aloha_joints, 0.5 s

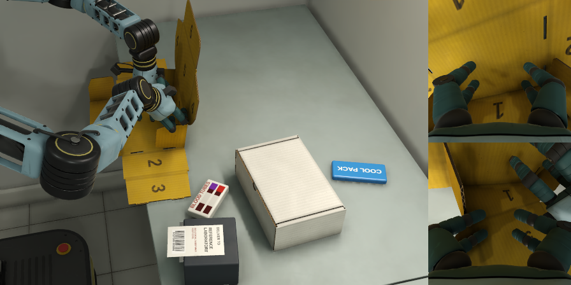R joints 76 40 -97 106 -132 35 165, 529 -1 102, 48 55 -68, -30 83 46, 39, tips 19 -27 112, 19 28 112, -19 28 112, -19 -27 112. L joints 64 30 -79 92 67 -87 -51, 474 99 36, 0 0 -100, 35 94 0, 77, tips 18 47 131, 19 -47 131, -19 -46 131, -19 49 131. Torso joints 678. Base. Camera 386 -1104 1003, 16 72 -68, 97 -22 -1
[1.114, 0.526, -1.386, 1.605, 1.175, -1.527, -0.882, 0.69, 0.018, 0.047, 0.131, 0.019, -0.047, 0.131, -0.019, -0.046, 0.131, -0.019, 0.049, 0.131, 1.319, 0.692, -1.699, 1.858, -2.303, 0.615, 2.882, 0.35, 0.019, -0.027, 0.112, 0.019, 0.028, 0.112, -0.019, 0.028, 0.112, -0.019, -0.027, 0.112, 0.678, 0.000, 0.000, 0.000]

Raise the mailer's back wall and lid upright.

[1.155, 0.767, -1.246, 1.831, 1.249, -1.636, -0.633, 0.68, 0.019, 0.046, 0.131, 0.019, -0.046, 0.131, -0.019, -0.046, 0.131, -0.019, 0.047, 0.131, 1.302, 0.692, -1.698, 1.848, -2.318, 0.595, 2.890, 0.37, 0.019, -0.030, 0.113, 0.019, 0.028, 0.112, -0.019, 0.028, 0.112, -0.019, -0.031, 0.114, 0.678, 0.000, 0.000, 0.000]
